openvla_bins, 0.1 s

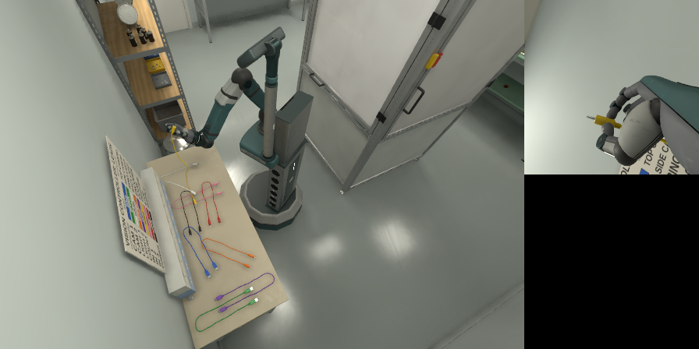R -381 -186 1014, 0 22 -98, -91 -41 -9, 2, tips 19 34 107, 21 56 108, 7 45 62. Base. Camera 1283, 1 -54 -84

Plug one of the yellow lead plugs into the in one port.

132 114 119 125 125 129 0 128 128 128 128 128 128 128 128 128 128 128 128
